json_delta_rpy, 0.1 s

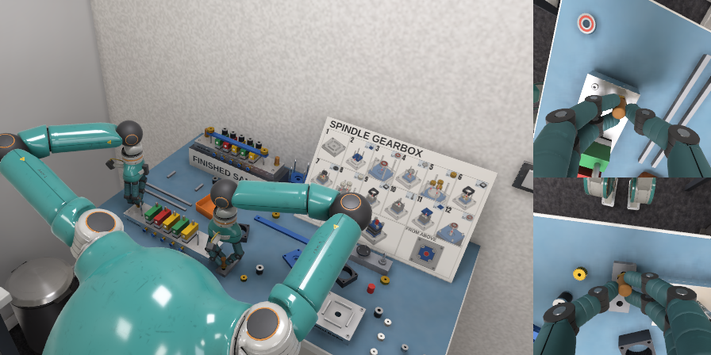R 322 40 52, 1 0 -100, -19 98 0, 4, tips 0 -11 145, 12 10 147, -12 10 146. L 367 396 58, 0 -1 -100, 94 35 0, 3, tips 0 11 145, 12 -10 146, -12 -9 146. Base. Camera -378 -455 1014, 69 38 -62, 53 -85 7

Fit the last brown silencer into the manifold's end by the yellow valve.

{"right": {"position": {"x": 5.3, "y": 8.2, "z": 11.5}, "rotation": {"roll": 0.0, "pitch": 0.0, "yaw": -1.2}, "grip": 0.00}, "left": {"grip": 0.00}}
